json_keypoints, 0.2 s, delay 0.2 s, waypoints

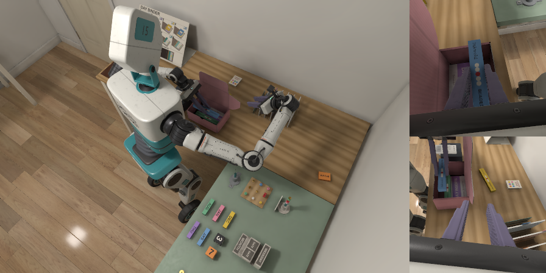R 480 -254 255, 0 76 -64, 100 0 0, 36. L 334 -47 125, 17 -66 -73, -97 -25 0, 27. Base. Camera -237 -792 1382, 30 42 -86, 74 -66 -6
{"right": {"points": [479.7, -345.6, 332.0, 451.9, -253.9, 254.5, 507.8, -253.9, 254.7]}, "left": {"points": [313.2, 33.0, 211.9, 311.2, -52.5, 124.5, 356.6, -40.7, 124.6]}, "base": [0.0, 0.0, 0.000]}

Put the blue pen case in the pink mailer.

{"right": {"points": [480.3, -345.9, 331.6, 452.0, -254.0, 254.6, 507.8, -253.8, 254.6]}, "left": {"points": [320.9, 35.0, 159.7, 331.0, -47.0, 72.1, 350.8, -42.0, 72.1]}}
